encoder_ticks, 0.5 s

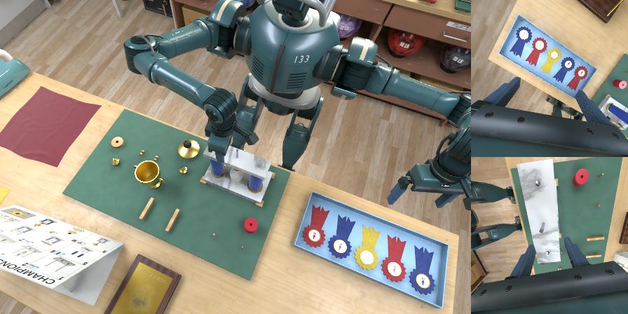R joints 107 23 -87 97 -73 97 -22, 424 -49 246, 0 0 -100, 99 13 0, 57. L joints 116 84 -84 104 -87 110 -140, 382 463 295, 20 6 -98, 34 -94 1, 110. Torso joints 406. Base. Camera 771 136 984, -41 -18 -90, -41 91 1
3270,2311,1055,3150,1218,3153,1795,57,3367,3003,1091,3237,1059,3305,455,110,406,0,0,2048

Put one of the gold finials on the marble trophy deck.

3222,2494,1062,3192,1164,3179,1305,50,3367,3003,1091,3237,1059,3305,455,110,406,0,0,2048
